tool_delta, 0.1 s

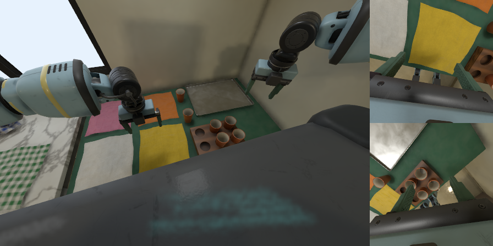R 293 328 379, 3 100 8, 95 -1 -30, 78. L -163 418 279, 0 100 0, 96 0 29, 110. Base. Camera 608, 0 81 58, 100 0 0

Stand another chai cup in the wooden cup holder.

R498497498500500500500 L500496500500500500500 B500525500
